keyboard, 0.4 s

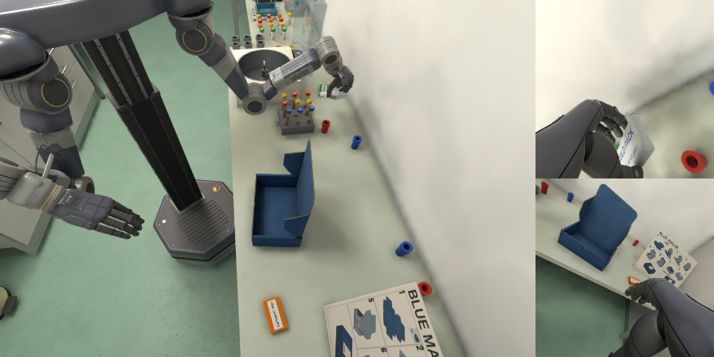R -376 584 276, 9 100 -1, 99 -9 -10, 96, tips 15 -12 123, 21 106 124, 4 106 125, -12 107 122, -28 104 102. L 278 666 885, -11 98 18, -92 -4 -39, 51, tips 15 -9 124, 22 -76 126, 4 -73 125, -12 -67 121, -27 -69 109. Base. Camera 838, 0 82 57, 100 0 0

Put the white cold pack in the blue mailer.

R> x1 L> a12 r13 s76 e10 x15 thumb 1 -1 0 index -1 -1 0
